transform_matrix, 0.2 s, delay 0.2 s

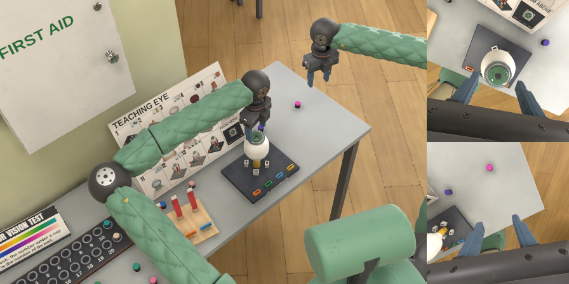R 765 -325 241, 0 0 -100, -1 -100 0, 51. L 675 -45 218, 0 0 -100, 49 -87 0, 66. Base. Camera -231 373 1418, 60 -18 -78, -38 -92 -8
right matrix: 1.000 -0.005 -0.005 0.765 -0.005 -1.000 0.000 -0.325 -0.005 0.000 -1.000 0.241; gripper: 0.051
left matrix: 0.869 0.495 0.000 0.675 0.495 -0.869 0.001 -0.045 0.000 -0.001 -1.000 0.218; gripper: 0.066
base: 0.000 0.000 0.000

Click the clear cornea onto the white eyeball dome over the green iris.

right matrix: 1.000 -0.005 -0.004 0.765 -0.005 -1.000 -0.001 -0.326 -0.004 0.001 -1.000 0.241
left matrix: 0.869 0.495 0.002 0.675 0.495 -0.869 0.000 -0.045 0.002 0.001 -1.000 0.218; gripper: 0.014
